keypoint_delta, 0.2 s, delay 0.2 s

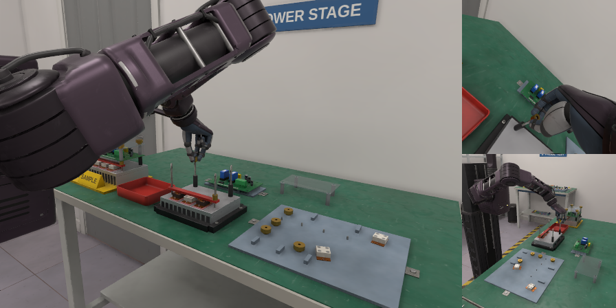R -92 201 767, 0 100 0, 56 0 83, 5, tips 13 31 104, 20 49 105, 6 49 105, -8 35 49, -18 34 44. Base. Camera 324, 1 24 97, 100 -2 0

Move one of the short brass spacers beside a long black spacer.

R500533500504501503498501495t499506498i500498499m500497499r500500500l500500500 B500500500
